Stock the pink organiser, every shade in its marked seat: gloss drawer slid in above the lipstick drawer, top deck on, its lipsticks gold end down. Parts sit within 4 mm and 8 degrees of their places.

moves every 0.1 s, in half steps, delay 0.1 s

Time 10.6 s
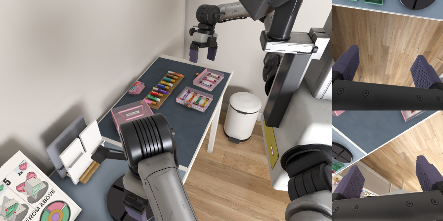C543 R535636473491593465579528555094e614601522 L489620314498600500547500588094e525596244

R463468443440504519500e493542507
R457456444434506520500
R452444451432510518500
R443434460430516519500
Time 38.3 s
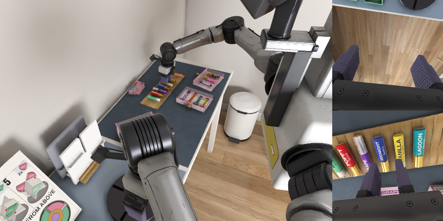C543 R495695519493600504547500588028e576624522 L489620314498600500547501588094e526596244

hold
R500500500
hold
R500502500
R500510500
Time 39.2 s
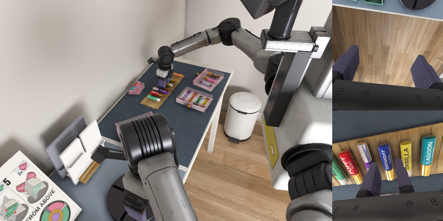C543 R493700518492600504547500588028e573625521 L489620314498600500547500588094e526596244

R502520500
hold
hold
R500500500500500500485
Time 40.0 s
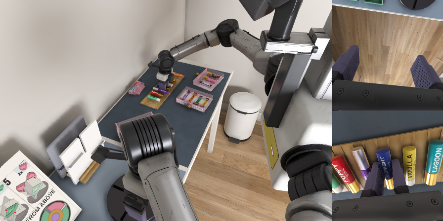C543 R493705518492600504546500589019e571627520 L489620314498600500547500588094e526596244

hold
R500500500500500500494
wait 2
R500492500
R502482500500504500500
R504468501500510500500
R510460502500520500500
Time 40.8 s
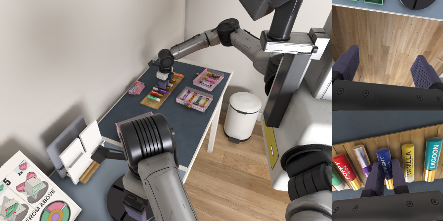C543 R493702518492600504548500588018e572626521 L489620314498600500547500588094e526596244

R517462504500534500500
R523470503500546498500
R529480504500554498500
R531490503500558500500
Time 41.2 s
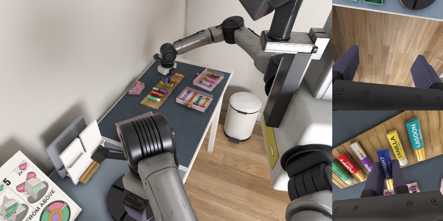C543 R497695519494600506571500570018e577624522 L489620314498600501547500588094e526596244

R533496505500560500500
R533500505500564500500e521496505
R533500505500564500500e521494505
R533500503500564500500e523494505
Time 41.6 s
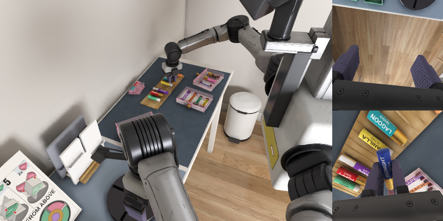C543 R504694520497600508595500531018e583624523 L489619314498600501547500588094e526596244

R535500503500564500500e527498504
R533500505500564500500
R533500505500564498500
R533500503500564498500
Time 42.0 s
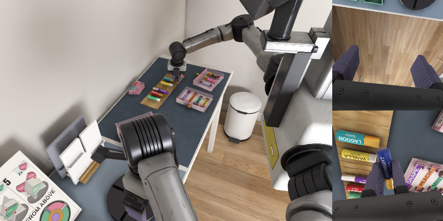C543 R512694521501600509598500482018e588623524 L489620314498600501547500588094e526596244

R535500503500566500500
R535500503500564500500
R535500505500564500500
R537502504500564500500
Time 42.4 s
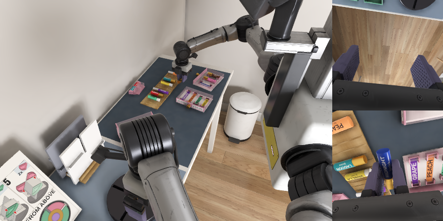C543 R519694521506600507578500438018e594624525 L489620314498600501547500588094e526596244

R539502504500564500500
R539502504500564500500
R539502504500564500500
R541502504500566500500
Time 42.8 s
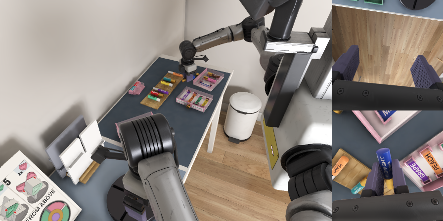C543 R528694522508600504540500408018e601624525 L489620314498600501547500588094e526596244

R543502504500564500500
R545504503500564500500
R547504505500564500500
R552506506500564500500
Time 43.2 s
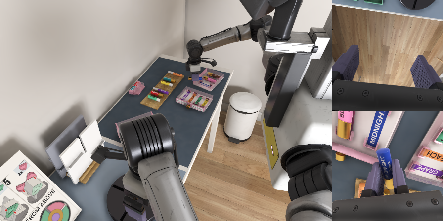C543 R537695523509600500491500400018e610624524 L489620314498600501547500588094e526596244

R554506506500562498500e555504490
R554506506498556498500e553506488
R543506504500542500500e545506487
R529504504500528500500e529498493
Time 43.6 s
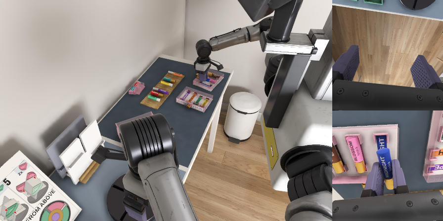C543 R549696525508600495449500414018e621624523 L489620314498600501547500588094e526597244

R512502500500514500500e514498496
R504502501
hold
hold
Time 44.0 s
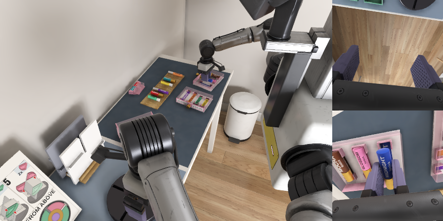C543 R552697525508600495441500419018e625624522 L489620314498600501547500588094e526596244

R498506500
R498514500
R500524500
R500528500
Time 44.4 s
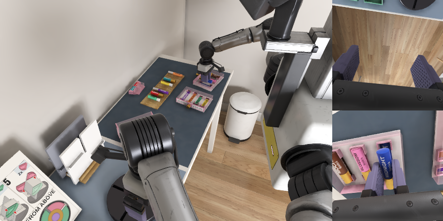C543 R551699525508600495442500419018e625624522 L489620314498600500547500588094e526596244

R500526500
R500520502
R500514502
R500510500
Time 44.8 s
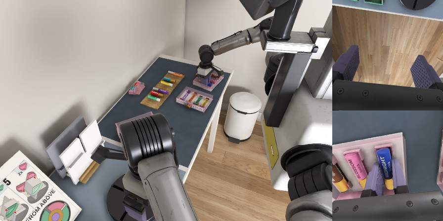C543 R552704525508600495442500419018e622624522 L489620314498600500547500588094e526596244

hold
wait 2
R500500500500500500510
R500500500500500500506
hold
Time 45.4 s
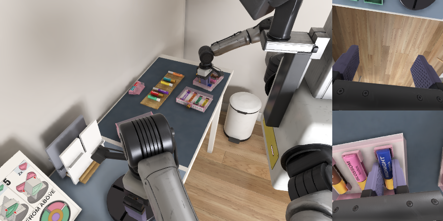C543 R552705525508600495442500419018e622624522 L489620314498600500547500588094e526596244

hold
R500496500
R500486500
R500474502500496500500
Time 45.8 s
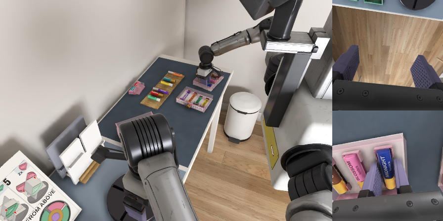C543 R552705525508600495442500419024e622624522 L489620314498600500547500588094e526596244

R499464506500488502500
R500462510500478502500
R500468514500470502500
R500478516500464502500
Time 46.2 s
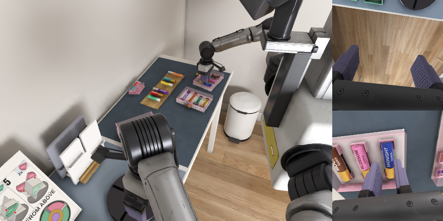C543 R551698526507600496449500414024e625624522 L489620314498600501547500588094e526596244

R499486518502462502500
R499492518502462502485
R499494518500462502500
R501496518500462502500e502506498
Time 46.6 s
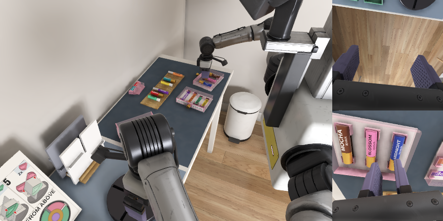C543 R551694530506600499475500403024e626623521 L489620314498600501547500588094e526596244

R501498518500462502500e500506500
R499500518500462502500e498502500
R499500518500462502500e498500500
R499500518500462502500e498500500
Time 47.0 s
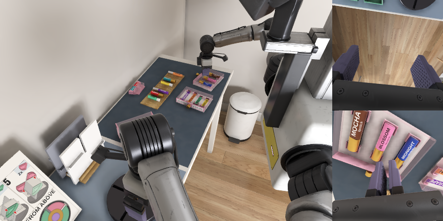C543 R551694534505600500505500400009e626624521 L489620314498600500547500588094e526596244

R501502518500462502500e498500500
R499502518500462502500e500500500
R499502520498462502500e500502500
R499502522498462502500
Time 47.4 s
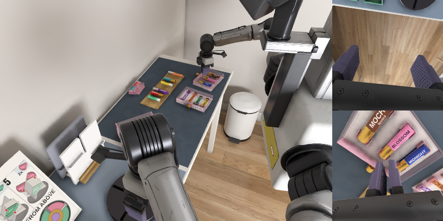C543 R551694538503600502533500406009e626624521 L489620314498600500547500588094e526596244

R499502522500462502500
R499502522500462502500
R500504524498462502500
R498506527498464502500
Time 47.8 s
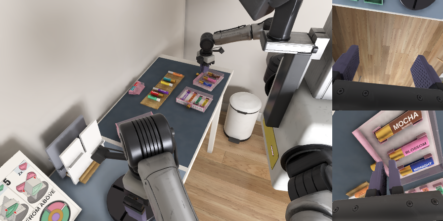C543 R551694543502600501559500419009e626624521 L489620314498600500547500588094e526596244

R498506529498466502500
R500506524500470500500
R501506518500478500500
R500504510500488500500
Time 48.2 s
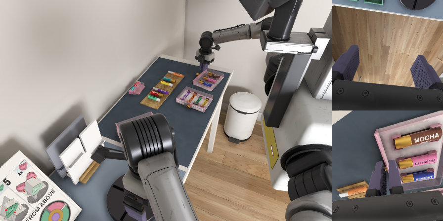C543 R551696549500600500578500437009e624624522 L489620314498600501547500588094e526596244

R501500504500496500500
hold
hold
hold
R500510500
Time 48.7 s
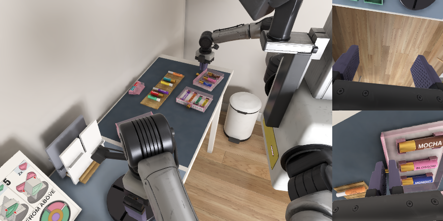C543 R551696550500600500581500441009e623624522 L489620314498600500547500588094e526596244

R500520500
R500530500
R500536500
R500530500
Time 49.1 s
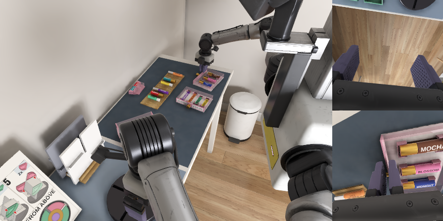C543 R551700550500600500581500441009e622624523 L489620314498600500547500588094e526596244

R500518500
hold
hold
R500500500500500500491
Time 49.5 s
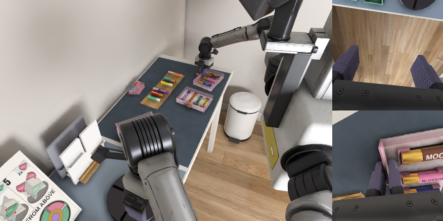C543 R551705550500600500581500441009e620624523 L489620314498600500547500588094e526596244

hold
hold
hold
hold
hold
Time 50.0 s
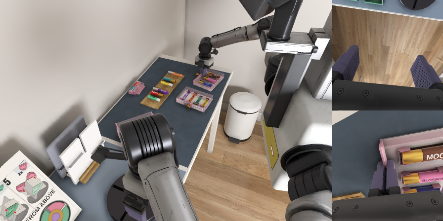C543 R551705550500600500581500441003e620624523 L489620314498600500547500588094e526596244

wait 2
R500494500
R500486500
R498472498
R496462499
R489454492
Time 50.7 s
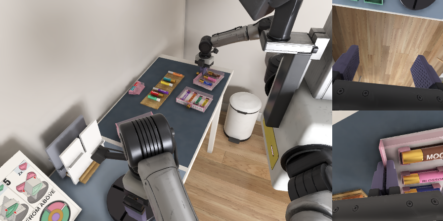C543 R551702550500600501581500441003e621624523 L489620314498600500547500588094e526596244

R477454483498504500500
R457464468498506500500
R438474453500508500500
R424486443500510498500
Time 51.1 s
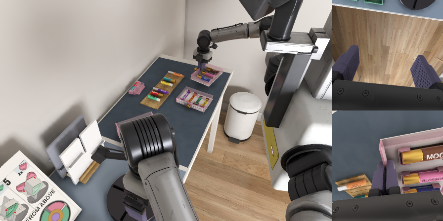C543 R546693546500600500580500439003e620623523 L489620314498600500547500588094e526596244

R418496438498510498500
R415498436498510500500
R415498436500510500500
R417500436500510500500e417494501 Le500500500
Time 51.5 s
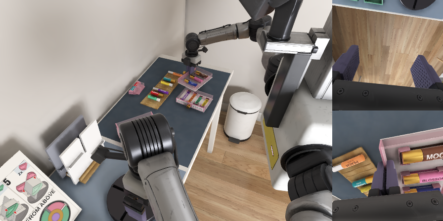C543 R528691533500600500575500433003e607624525 L489620314498600500547500588094e526596244

R416500438498510500500
R416496440498512500500
R417500436498512498500
R417498436498510500500
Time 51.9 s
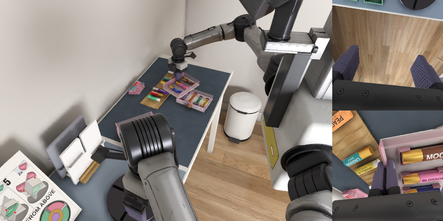C543 R510691519500600500569500427003e588623524 L489620314498600500547500588094e526596244

R415498436500510500500
R416498438500510500500
R415498436498510500500
R417498436498510500500
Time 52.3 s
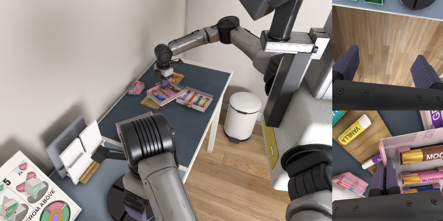C543 R491691505501600500562500422003e568623519 L489620314498600500547500588094e526596244

R417498436498512500500e412498457
R416500438500512500500
R416502438500510500500
R422510439498510500500
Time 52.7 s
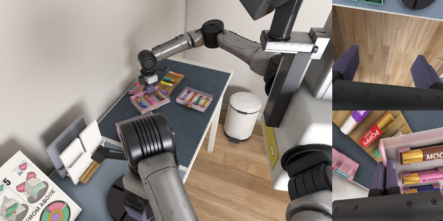C543 R473691491501600500555499416003e549624510 L489620314498600500547500588094e526596244

R426518442498512500500
R438532453500512500500
R452542463500510502500
R470540478498508502500
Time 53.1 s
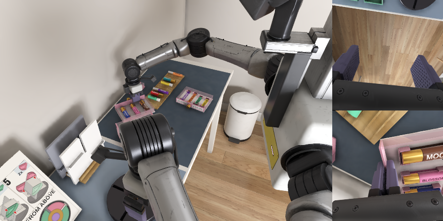C543 R457696478502600500547499412003e533628496 L489620314498600500547501588094e526596244

R487530492
R496516501500502500500
hold
R500498500
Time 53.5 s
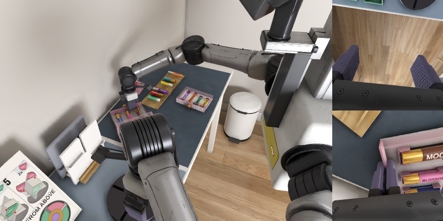C543 R452702475501600499544499410003e529633491 L489620314498600500547500588094e525596244

R500498500498500500500e502492502
hold
hold
R500498500
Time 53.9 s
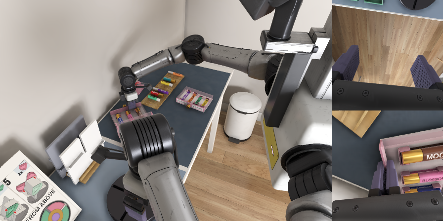C543 R452702475501600499544499410003e529632491 L489620314498600500547500588094e526596244

hold
R500498500
R501498496
R503498491
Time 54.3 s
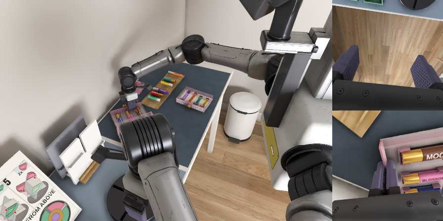C543 R453702475501600499544499410003e529632491 L489620314498600500547500588094e526596244

R506498489
R508498487
R508498485
R507498483
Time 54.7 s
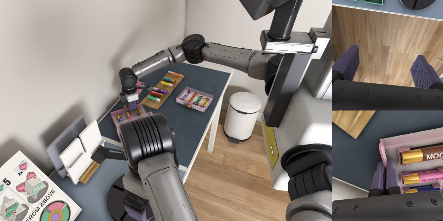C543 R454702473501600499544499410003e529631492 L489620314498600500547500588094e526596244

R507500483
R506500485
R504498487
R503498491
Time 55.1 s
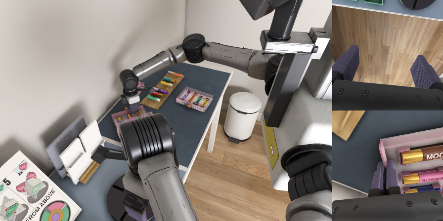C543 R455702469501600499544499410003e530631492 L489620314498600500547500588094e526596244

hold
hold
hold
R503498493
R508498485
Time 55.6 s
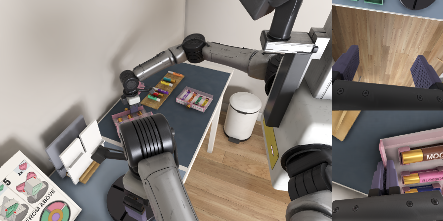C543 R456702468501600499544499410003e530631492 L489620314498600500547500588094e526596244

R514498472
R518500461
R521500454
R521500454e500492500
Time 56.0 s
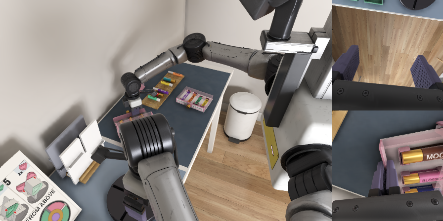C543 R459702462501600499544499410003e530631493 L489620314498600500547500588094e526596244

R520500460e500490500
R517498465
R512498474
R507498483
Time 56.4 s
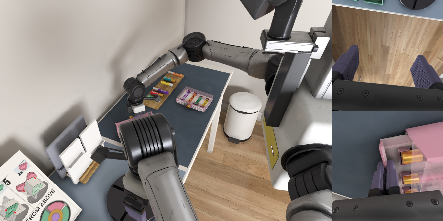C543 R463703454501600499544499410003e530629493 L489620314498600501547500588094e526596244

R503500491
hold
hold
hold
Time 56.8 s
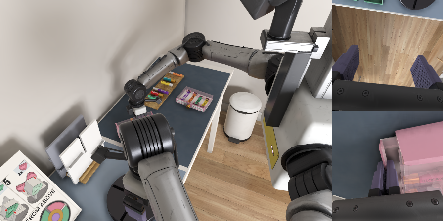C543 R464703451501600499544499410003e529630492 L489620314498600500547500588094e526596244

R500500500500500500510
R500500500500500500506
hold
hold
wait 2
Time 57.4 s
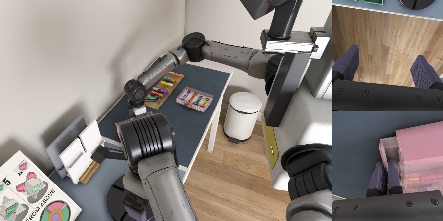C543 R464703451501600499544499410007e529630492 L489620314498600500547500588094e526596244

R500494500
R500486500
R498480502498500498500
R497476507493500497500
R494482513487500494500
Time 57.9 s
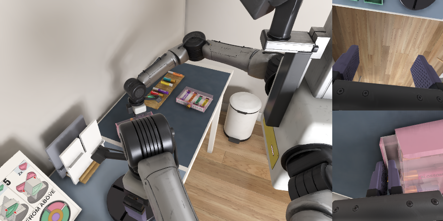C543 R464700451501600499544498410007e530628493 L489620314498600500547500588094e526596244

R491496520478500489500
R493512517476500489500
R495520509485500494500
R502520498491500497500
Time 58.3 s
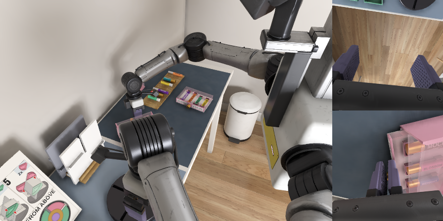C543 R462699455507599485543483411007e531631494 L489620314498600501547500588094e526596244

R506514487
R509508482
R509504480
R509502482
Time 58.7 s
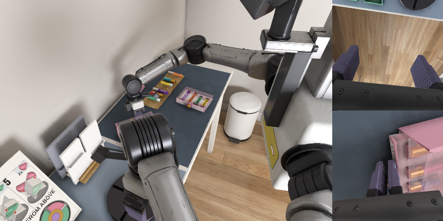C543 R463702453509598481543479412007e531633493 L489620314498600501547500588094e526596244

R508500485
R504500489
R503500491
hold
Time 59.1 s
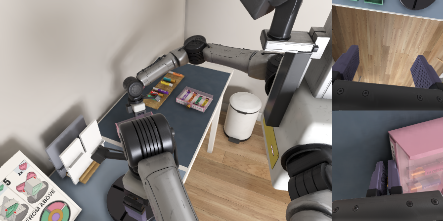C543 R465702450509598481543479412007e531633493 L489620314498600500547500588094e526596244

hold
hold
R499500504
R494498513
R489490522e500488502
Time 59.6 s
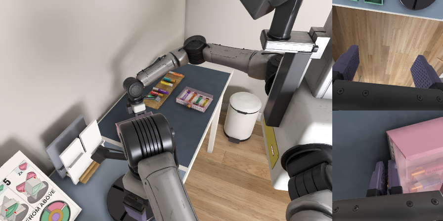C543 R465702449509598481543479412007e531634493 L489620314498600500547500588094e526596244

R488482526
R492472526502494498500
R499464522502486498500
R506464525504472499500
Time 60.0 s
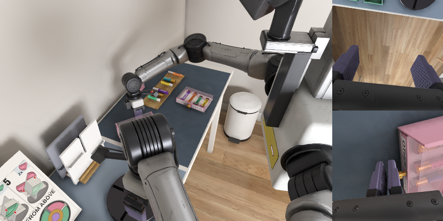C543 R463699454510598482544479413007e531631494 L489620314498600501547500588094e526596244

R515472534508458499518
R520484541510448497500
R521494545510440497500e507486509
R521500547510436498500e512484512
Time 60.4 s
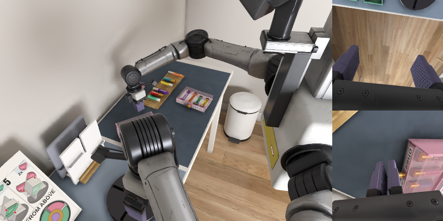C543 R466692462515598490567482428007e532628496 L489620314498600501547500588094e526596244

R522498549510436500500
R520498550510436502500
R520502550510434502500
R520502550509434505500
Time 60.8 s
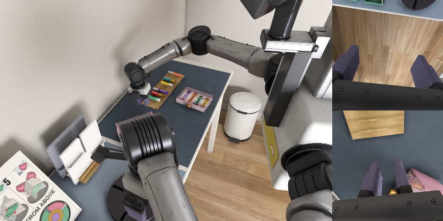C543 R470692472516599505594487467025e536625500 L489620314498600501547500588094e526596244

R520500550509436505500e535486529 Le502500500
R520500552509436507500e537484531
R520500554507436507500
R521502556505436509500
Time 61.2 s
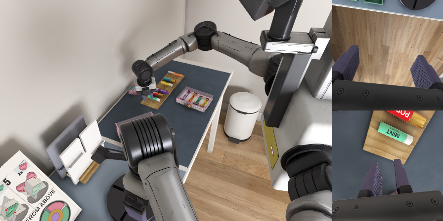C543 R475692483506598518598491515025e543622506 L489620314498600501547500588094e526596244

R523504557505436509500
R525504561505436509500
R526506565503436510500
R528508566502440510500
